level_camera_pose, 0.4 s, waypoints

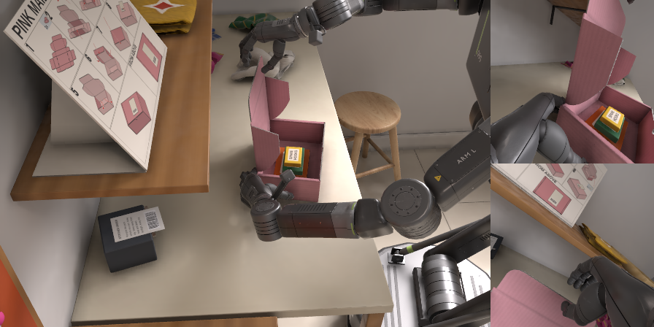R 11 634 1081, -36 93 7, -91 -37 16, 30, tips 14 24 124, 21 69 125, 4 70 125, -12 70 122, -27 72 109. L 46 909 952, 45 57 69, 77 14 -62, 96, tips 15 12 122, 21 -106 124, 4 -106 125, -12 -107 122, -28 -105 102. Base. Camera 1750, -2 66 75, 100 2 0
R503658520464593507409463516030t500500500i500500500m500500500r500500500l500500500 L511727488545557569577514438096t500500500i500500500m500500500r500500500l500500500 B500500500

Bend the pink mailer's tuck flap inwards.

R503658521463593506409463516030i500499500 L512727488545557569577514438096l500500501
